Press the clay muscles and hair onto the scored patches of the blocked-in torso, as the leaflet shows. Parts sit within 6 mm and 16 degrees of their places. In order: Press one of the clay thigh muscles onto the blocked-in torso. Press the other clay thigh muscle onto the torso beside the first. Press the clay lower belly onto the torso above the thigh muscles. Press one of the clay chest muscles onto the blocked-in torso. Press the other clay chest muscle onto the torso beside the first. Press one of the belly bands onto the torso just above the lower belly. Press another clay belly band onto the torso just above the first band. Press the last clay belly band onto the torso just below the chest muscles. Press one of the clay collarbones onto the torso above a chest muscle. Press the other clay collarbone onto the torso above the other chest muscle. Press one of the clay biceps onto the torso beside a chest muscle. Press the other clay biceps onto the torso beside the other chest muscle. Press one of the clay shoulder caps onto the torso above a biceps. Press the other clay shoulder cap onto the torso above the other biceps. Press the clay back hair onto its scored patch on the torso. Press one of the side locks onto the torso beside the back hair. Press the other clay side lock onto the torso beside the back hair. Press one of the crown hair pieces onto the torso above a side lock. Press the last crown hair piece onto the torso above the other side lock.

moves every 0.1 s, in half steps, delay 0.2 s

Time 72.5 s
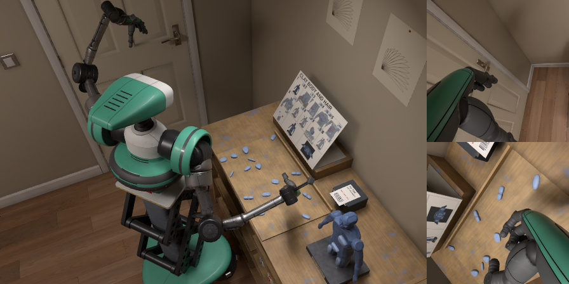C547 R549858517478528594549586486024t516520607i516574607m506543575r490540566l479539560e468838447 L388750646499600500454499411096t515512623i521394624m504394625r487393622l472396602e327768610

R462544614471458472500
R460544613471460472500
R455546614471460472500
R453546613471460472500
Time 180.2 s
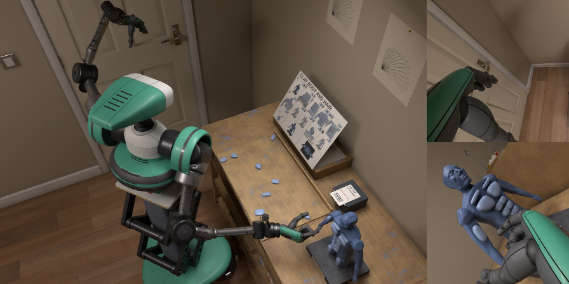C547 R569860461584499554554496416039t515509624i515582625m506544574r490540566l478539560e440833444 L388750646499600500454499411096t515512623i521394624m504394625r487393622l472396602e327768610

R489514524441482516500t500509500i500495500
R490512526440482518500t500499500i500499500
R495510530442480520500t500503499i500493499m500500499r500500499l500500499e470528537
R497508532444478521500t500503500i500498500m500500501r500500501l501500500e462576593
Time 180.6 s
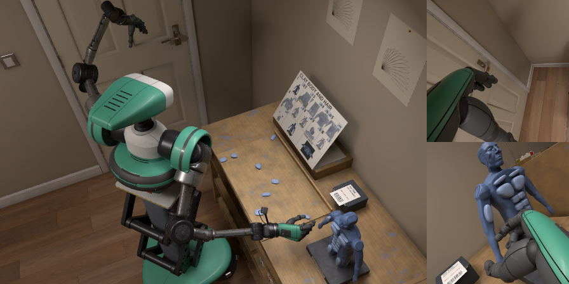C547 R566865467574531559567468433022t515521625i516571625m506544574r490540566l478539560e439827440 L388750646499600500454499411096t515512623i521394624m504394625r487393622l472396602e327768610

R497508532445476523500t500504500i500498500m501500500r500500501e476580599
R497512532446476527500t500500501i499502500m500500501e502548555
R504512528447476530500t500501500e526514504
R508510528450472529500e544486459
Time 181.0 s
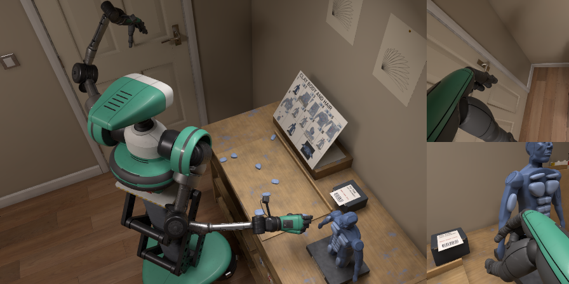C547 R564868473558564551581458460018t515523624i516569625m507544574r490540566l479539560e433839454 L388750646499600500454499411096t515512623i521394624m504394625r487393622l472396602e327768610

R510508530453468530500e561462429
R510510530453466530500e576454423
R511510533456464528500e584454436
R511510533458460529500e592462452
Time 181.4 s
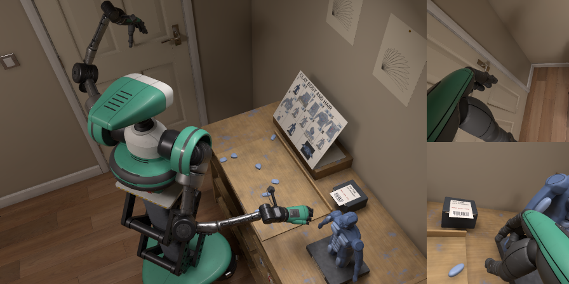C547 R565871478533588533594468492018t515523624i515570625m506544574r490540566l479539560e441837448 L388750646499600500454499411096t515512623i521394624m504394625r487393622l472396602e327768610

R514510531458458527500e596462464
R515512527461456526500e594476485
R519520535470450518500e589482497
R523530542479444513500e583482502
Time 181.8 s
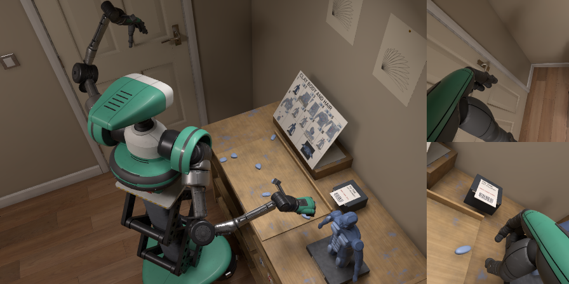C547 R566874484509599510596489527018t515524624i515570625m506544574r490540566l479539560e460829437 L388750646499600500454499411096t515512623i521394624m504394625r487393622l472396602e327768610

R521542542490442505500e570482504
R519546535500442500500
R514548523505448497500
R508548515507456498500
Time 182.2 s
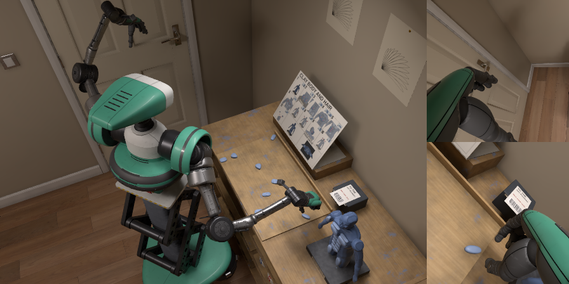C547 R570881491499600498578502562018t515524624i515570625m506544574r490540566l479539560e477825438 L388750646499600500454499411096t515512623i521394624m504394625r487393622l472396602e327768610

R503550509505466497500
R501548504502476499500
R499532502502488499500
hold
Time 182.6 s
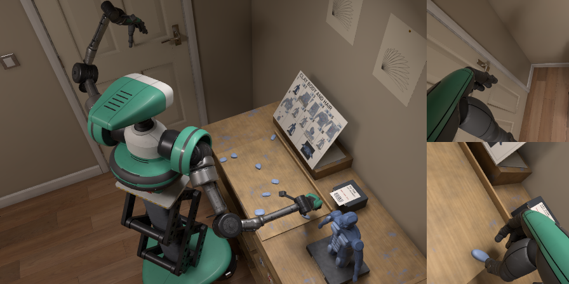C547 R571892494501600501557499582018t515524624i515570625m506544574r490540566l479539560e484826441 L388750646499600500454499411096t515512623i521394624m504394625r487393622l472396602e327768610

hold
R500498500500500500500
R500500500
R497514497
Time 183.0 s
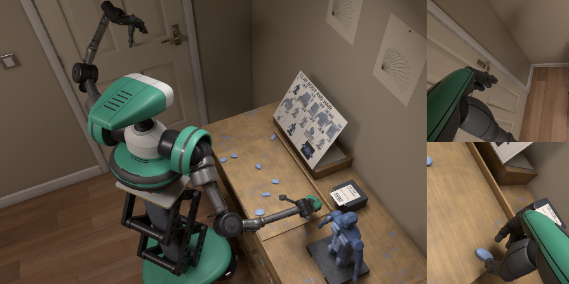C547 R571894495501600502554498584018t515524624i515570625m506544574r490540566l479539560e485827442 L388750646499600500454499411096t515512623i521394624m504394625r487393622l472396602e327768610

R491528495498500501500
R493532496
R496524499
R500520500
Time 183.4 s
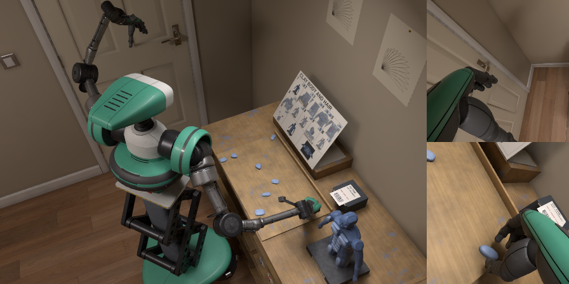C547 R570898494500600501554499584018t515524624i515570625m506544574r490540566l479539560e485828443 L388750646499600500454499411096t515512623i521394624m504394625r487393622l472396602e327768610

R500518500
R500510500
hold
hold
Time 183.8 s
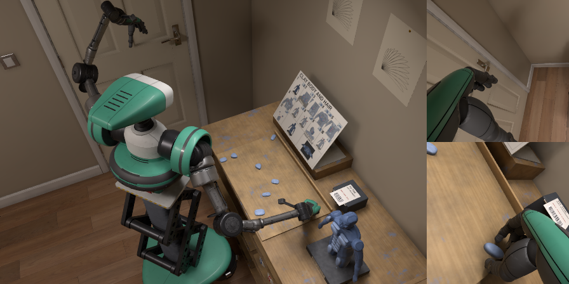C547 R570901494500600501554499584019t516523624i515570625m506544574r490540566l479539560e485829444 L388750646499600500454499411096t515512623i521394624m504394625r487393622l472396602e327768610

R501506498t500501500
Rt500502500i500499500
R501504498t500505500i500496500
R501502498
Ri500496500
Rt499505500i500496500
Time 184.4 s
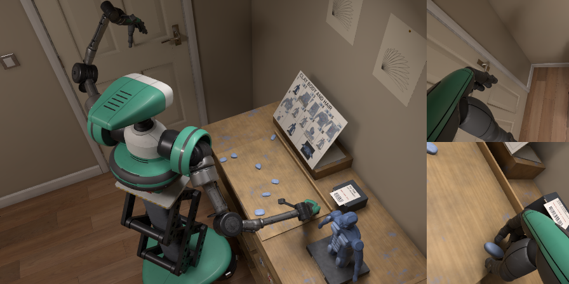C547 R570901494500600501554499584016t516524624i515568625m506544574r490540566l479539560e485829444 L388750646499600500454499411096t515512623i521394624m504394625r487393622l472396602e327768610

Rt499505500i500496500
Rt499506500i500496500
Rt500506499i501496500
Rt500507499i501496500
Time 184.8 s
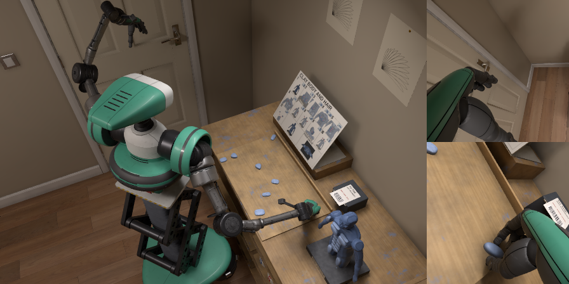C547 R570901494500600501554499584010t515528625i515563625m506544574r490540566l479539560e485829444 L388750646499600500454499411096t515512623i521394624m504394625r487393622l472396602e327768610

Ri500496500
Rt500503499i500498499
Rt500507498i500494498m500500498r500500498l500500498
Rt501511497i502490497m500500497r500500497l500500497
Rt501512497i502490497m500500497r500500497
Rt501513497m500500497r500500497l501500497
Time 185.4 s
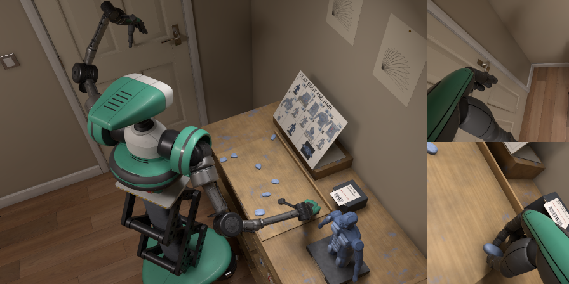C547 R570901494500600501554499584006t515531624i516560625m506544574r490540566l479539559e485829444 L388750646499600500454499411096t515512623i521394624m504394625r487393622l472396602e327768610

R500500500i501490497m500500497r500500497
R500494500m500500497r500500497l501501498
R500486500m500500497r500500497l500500498
R500474500
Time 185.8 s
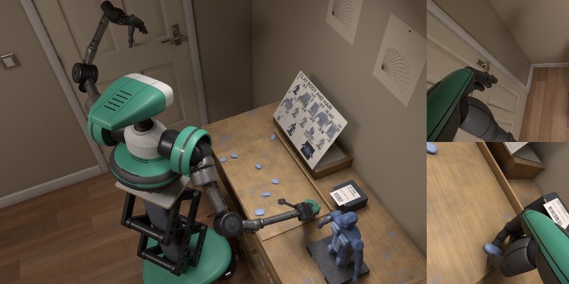C547 R570901494500600501554499584004t515532624i516559625m506544570r490540562l479539556e485829444 L388750646499600500454499411096t515512623i521394624m504394625r487393622l472396602e327768610

R498462499i502489496m500500497r500501497l500500498
R496452493504504499500
R493448488511508497500m500500497
R488450478520512496500m500500497r499501499l500501499
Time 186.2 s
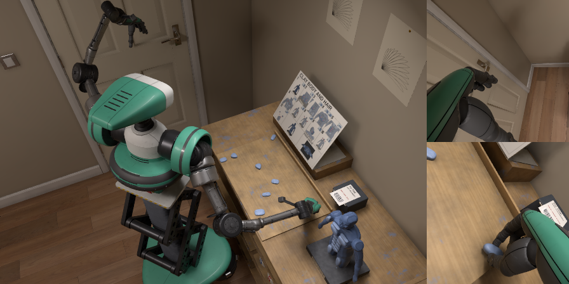C547 R570897494500600501554499584004t515533625i516559626m506544567r490540559l479539553e484828443 L388750646499600500454499411096t515512623i521394624m504394625r487393622l472396602e327768610

R484452470529518494500
R482450457538524493500
R479446444545530490500m500501499r500501499l500501499
R480442429551532490500
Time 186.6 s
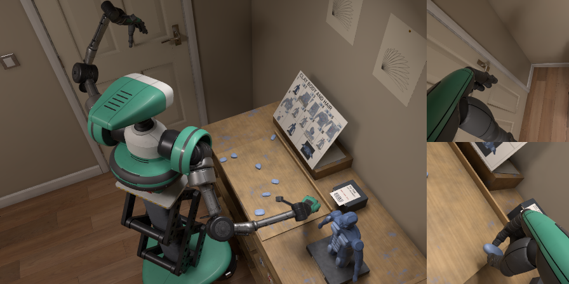C547 R568886490504599513561487578004t515532625i516559625m506544563r490542557l479540552e475828439 L388750646499600500454499411096t515512623i521394624m504394625r487393622l472396602e327768610

R483442420555534490500
R491442412555534491500e444528527
R499444406555536491500e465524527
R510446398555536491500e484522526
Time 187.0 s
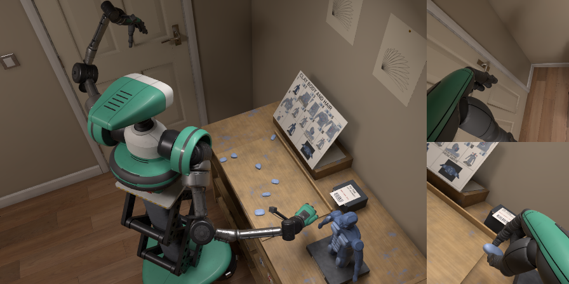C547 R565874478517588544574459554005t515532625i516559625m506545562r490542556l478541551e458835442 L388750646499600500454499411096t515512623i521394624m504394625r487393622l472396602e327768610

R519450395554538493500
R529454392552540493500
R533458391550542492500
R537466392548544494500
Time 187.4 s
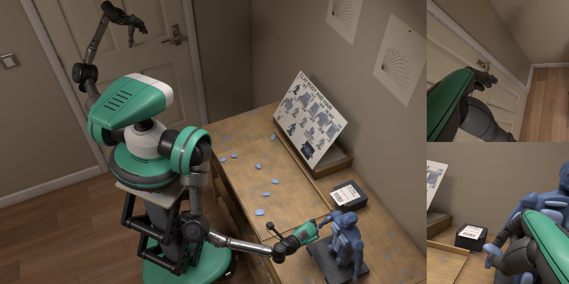C547 R567862458536566566580442514005t515532625i516559625m506545562r490542556l478541551e454839447 L388750646499600500454499411096t515512623i521394624m504394625r487393622l472396602e327768610

R538474395548546494500
R537482398547548491500
R535492404545550490500
R535500419543548490500
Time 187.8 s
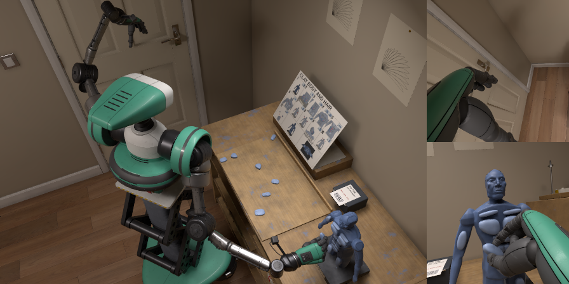C547 R575853436560540570575441470005t515532625i516559625m506545562r490542556l478541551e459842451 L388750646499600500454499411096t515512623i521394624m504394625r487393622l472396602e327768610

R535506433543546490500e533524541
R533510454540542491500e530524545
R531510472536536492500e531522549
R533506489528528492500e536516548
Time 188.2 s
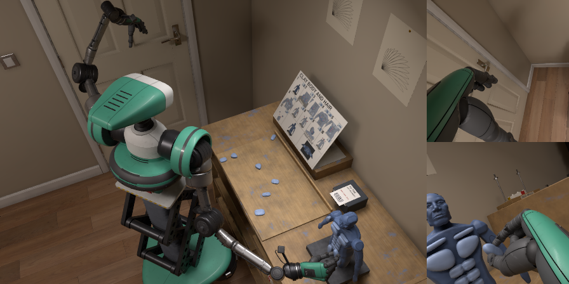C547 R583851419582515555555451432005t515532625i516559625m506545562r490542556l478541551e466847458 L388750646499600500454499411096t515512623i521394624m504394625r487393622l472396602e327768610

R534504500521522494500
R524502503511512497500
hold
R502500501502502501500
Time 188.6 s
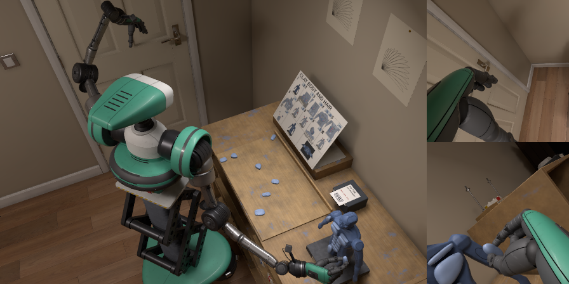C547 R590853414592501539536465414005t515532625i516559625m506545562r490542556l478541551e473850467 L388750646499600500454499411096t515512623i521394624m504394625r487393622l472396602e327768610

Rt502511496l500501500
hold
R502500501
R515500507502500501500
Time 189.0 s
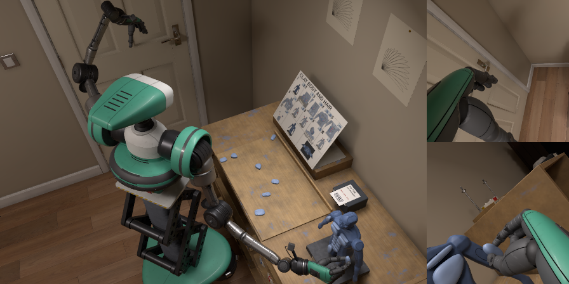C547 R591853415593500536534467412005t515532625i516559625m506545562r490542556l478541551e474850469 L388750646499600500454499411096t515512623i521394624m504394625r487393622l472396602e327768610

R528498511504500499500
R531498514504500499500
R526500512
R522500509
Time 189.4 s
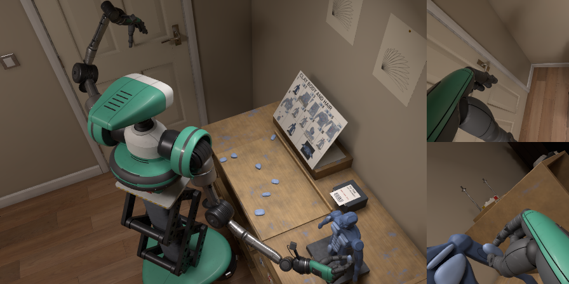C547 R594853416593499536534468412005t515532624i516559625m506545562r490542556l478542551e476850469 L388750646499600500454499411096t515512623i521394624m504394625r487393622l472396602e327768610

R520500508
R513498504
hold
hold
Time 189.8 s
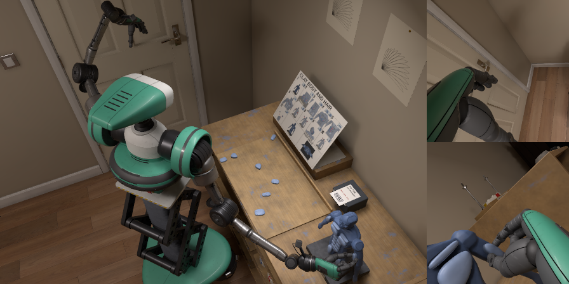C547 R599853418593498536534469411005t515532624i516559625m506545562r490542556l478542551e480849470 L388750646499600500454499411096t515512623i521394624m504394625r487393622l472396602e327768610

hold
Rt502510498i501493498
R502500501t500504499i500497499
Rt500499500i500501500
Rt500499500i500501500
Rt500498500i500502500
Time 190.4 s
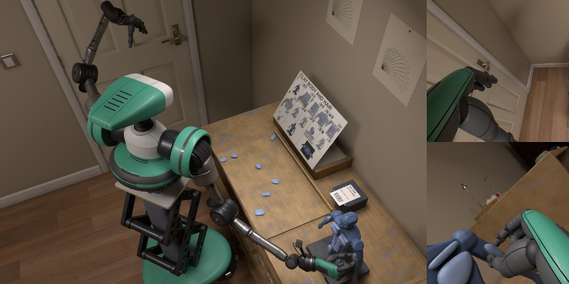C547 R599853418593499536534469411006t515531624i516559625m506545562r490542556l478542551e480849470 L388750646499600500454499411096t515512623i521394624m504394625r487393622l472396602e327768610

Rt500498500i500502500
Rt500497500i500503500
Rt500498500
Ri499501500
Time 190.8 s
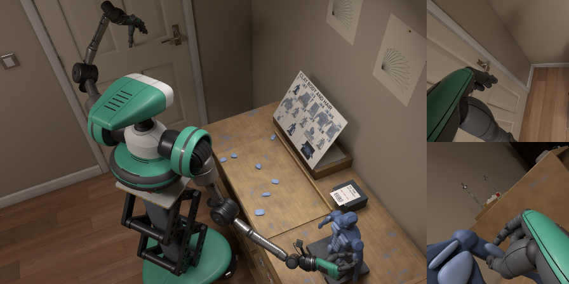C547 R599853418593499536534469411010t515528624i516562625m506545562r490542556l478542551e481849470 L388750646499600500454499411096t515512623i521394624m504394625r487393622l472396602e327768610

Rt500501500i499501500m500500502r500498502l500499501
Ri499501500m500499507r500498506l501498505
Ri500502500m500499505l500499503
Rm500499507l501499505
Rm500499505r500500502l501499504
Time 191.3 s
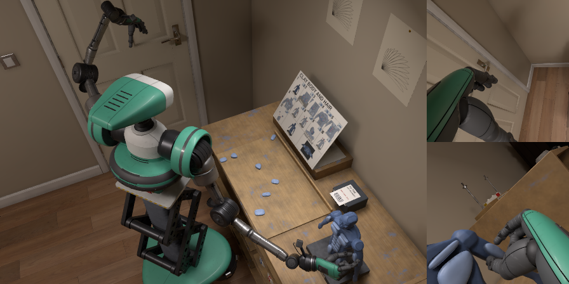C547 R599853418593499536534469411012t515527624i515565625m506544567r490540560l478540554e481849470 L388750646499600500454499411096t515512623i521394624m504394625r487393622l472396602e327768610

R498498499m500499503r500500502
R490498497m500500502r500500502
R483500495m500501502r500500502l500500501
R472500489r500500502
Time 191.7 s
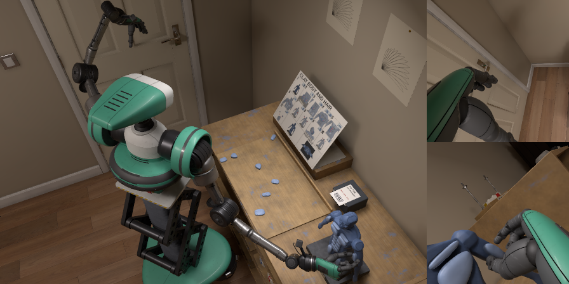C547 R599852418593499536534469411012t515528624i515566625m507543572r490540563l479539558e480849470 L388750646499600500454499411096t515512623i521394624m504394625r487393622l472396602e327768610

R459498483
R440500476
R431500473
R451500481
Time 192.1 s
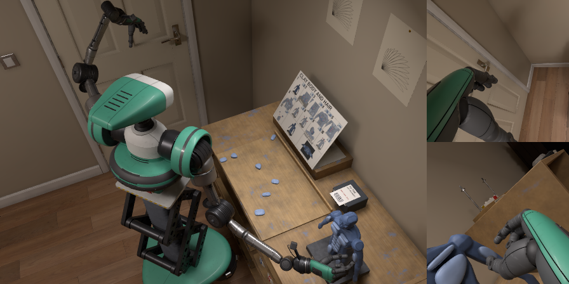C547 R592853415593499536534469411012t515528624i515566625m507544574r490540565l479539559e476850469 L388750646499600500454499411096t515512623i521394624m504394625r487393622l472396602e327768610

Rl500500501
R500498500
hold
hold
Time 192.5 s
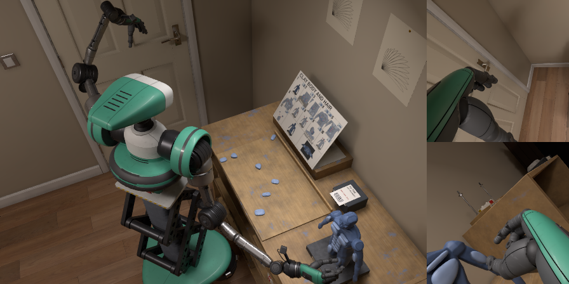C547 R584853412593499536534469411012t515528624i515566625m507544574r490540566l479539560e468851468 L388750646499600500454499411096t515512623i521394624m504394625r487393622l472396602e327768610

Rt500496501i499506501
Rt500484502i499519502
Rt500471501i499531500
Rt500469499i500531498
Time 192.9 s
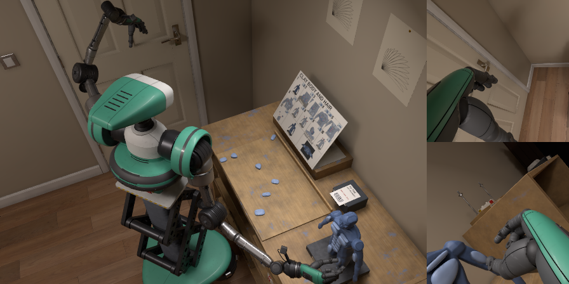C547 R584853412593499536534469411016t515525625i515569626m507544574r490540566l478539560e468851468 L388750646499600500454499411096t515512623i521394624m504394625r487393622l472396602e327768610

Rt500475497i501521497
hold
hold
hold
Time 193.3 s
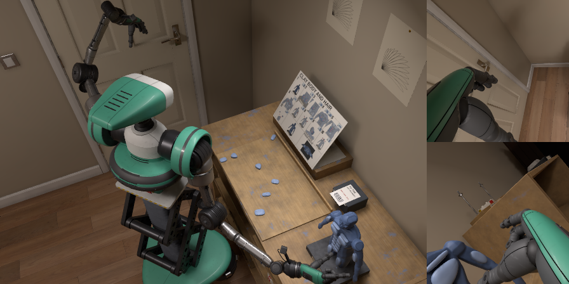C547 R584853412593499536534469411068t515491624i515605624m507544574r490540566l478539560e468851468 L388750646499600500454499411096t515512623i521394624m504394625r487393622l472396602e327768610

R489504524496488501500t500503501i500497501
R480506546489476501500t500508501i499492501e465496483
R473504563481466501500t500514501i500488501
R470494572476458497500t500513499i500491500
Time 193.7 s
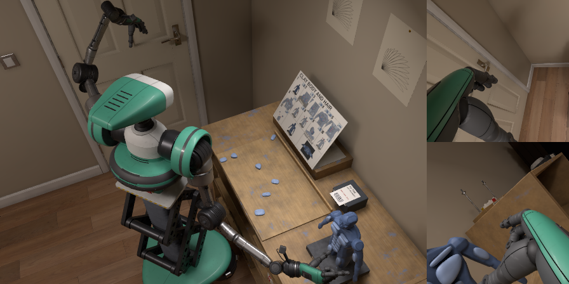C547 R583853415591500541539467414068t515489624i515602625m507544574r490540566l478539560e467851468 L388750646499600500454499411096t515512623i521394624m504394625r487393622l472396602e327768610

R464486583470452495500t500510495i500495498
R462478593464448493500t500510489i500493490
R459466601461446490500t501511484i501489483
R459456602460446488500t501510487i501490484
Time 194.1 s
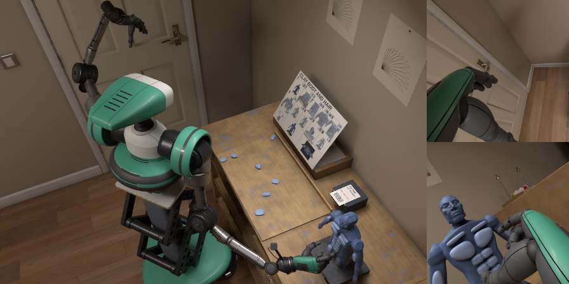C547 R575852431576508565560453436045t515506621i515589625m507544574r490540566l478539560e460850464 L388750646499600500454499411096t515512623i521394624m504394625r487393622l472396602e327768610

R459450602458448485500t500505493i501493491e479478465
R461446603458448485500t500503498
R462442605459448483500t500502499
R464440606460448482500t500505499i500496499m500500499r500500499l501500498
